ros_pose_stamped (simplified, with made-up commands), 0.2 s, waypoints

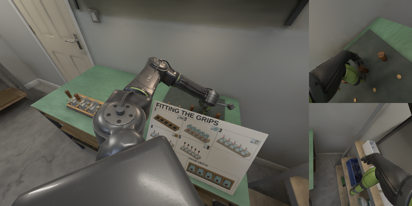R 506 -190 505, 0 0 -100, 100 0 0, 96, tips 15 -12 123, 21 106 124, 4 106 125, -13 107 122, -28 104 102. L 548 378 46, 1 0 -100, -77 -64 -1, 36, tips 15 -21 124, 24 -72 125, 6 -72 125, -10 -41 66, -21 -39 60. Base. Head 66 46. Camera 56 74 616, 28 63 -72, 91 -41 0
right_pose: {position: {x: 0.5064, y: -0.1896, z: 0.5051}, orientation: {x: -0.707, y: -0.707, z: 0.001, w: 0.001}}
right_gripper: {position: 0.0960}
right_thumb: {thumb_x: 0.0149, thumb_y: -0.0120, thumb_z: 0.1231}
right_index: {index_x: 0.0211, index_y: 0.1057, index_z: 0.1242}
right_middle: {middle_x: 0.0039, middle_y: 0.1063, middle_z: 0.1253}
right_ring: {ring_x: -0.0125, ring_y: 0.1067, ring_z: 0.1216}
right_little: {little_x: -0.0281, little_y: 0.1044, little_z: 0.1022}
left_pose: {position: {x: 0.5480, y: 0.3779, z: 0.0464}, orientation: {x: -0.905, y: 0.426, z: -0.003, w: 0.002}}
left_gripper: {position: 0.0357}
left_thumb: {thumb_x: 0.0147, thumb_y: -0.0212, thumb_z: 0.1244}
left_index: {index_x: 0.0238, index_y: -0.0717, index_z: 0.1253}
left_middle: {middle_x: 0.0064, middle_y: -0.0722, middle_z: 0.1253}
left_ring: {ring_x: -0.0096, ring_y: -0.0407, ring_z: 0.0658}
left_little: {little_x: -0.0210, little_y: -0.0392, little_z: 0.0597}
base: {forward: 0.0000, left: 0.0000, turn_left: 0.000}
head: {pan: 1.152, tilt: 0.804}

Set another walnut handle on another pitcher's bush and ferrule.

right_pose: {position: {x: 0.5063, y: -0.1898, z: 0.5047}, orientation: {x: -0.707, y: -0.707, z: 0.001, w: 0.000}}
left_pose: {position: {x: 0.5477, y: 0.3779, z: 0.0458}, orientation: {x: -0.905, y: 0.426, z: -0.003, w: 0.002}}
left_gripper: {position: 0.0293}
left_thumb: {thumb_x: 0.0147, thumb_y: -0.0262, thumb_z: 0.1244}
left_index: {index_x: 0.0238, index_y: -0.0667, index_z: 0.1253}
left_middle: {middle_x: 0.0064, middle_y: -0.0672, middle_z: 0.1253}
left_little: {little_x: -0.0207, little_y: -0.0392, little_z: 0.0599}
base: {forward: 0.0001, left: 0.0000, turn_left: 0.000}
head: {pan: 1.150, tilt: 0.803}
